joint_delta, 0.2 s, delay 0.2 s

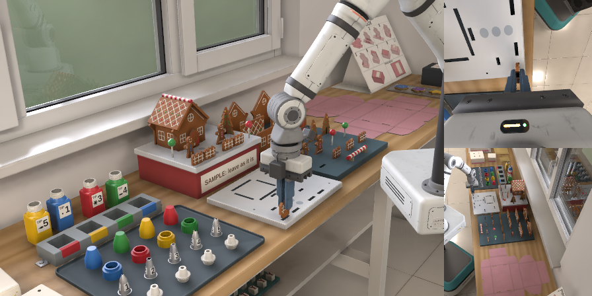R joints -101 35 109 0 36 144, -36 502 58, 0 0 -100, -68 -73 0, 6. Torso joints 459. Base. Camera -1150 702 639, 93 -5 -36, -7 -100 -4

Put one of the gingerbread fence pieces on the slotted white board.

R500514502500485498499 B500500500
